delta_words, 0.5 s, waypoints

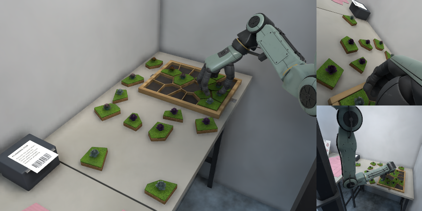R 218 583 893, 0 100 1, -100 1 -6, 40, tips 20 27 149, 31 86 150, 8 85 150, -13 49 79. Base. Camera 671, 1 59 80, 100 -2 0

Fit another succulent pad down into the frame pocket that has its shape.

R left 36 down 10 near 100 tipnear 1 ccw 36t500500500i500499500m500500500r500500500 B501500500
